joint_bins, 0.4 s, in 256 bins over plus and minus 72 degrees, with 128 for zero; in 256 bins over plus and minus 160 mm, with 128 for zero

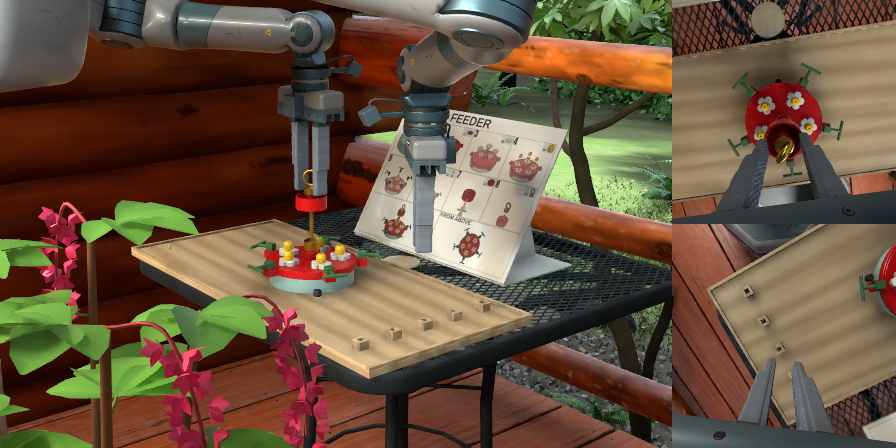R joints 53 75 -78 115 -110 72 -80, 449 -461 879, 1 0 -100, 85 52 0, 22. L joints 70 -10 -88 70 -110 88 57, 555 -200 913, 0 0 -100, -39 -92 1, 42. Torso joints 818. Camera -816 -1031 1292, 84 48 -27, 50 -87 0

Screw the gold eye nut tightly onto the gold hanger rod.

128 128 128 128 128 128 128 44 121 127 138 127 119 135 209 84 129
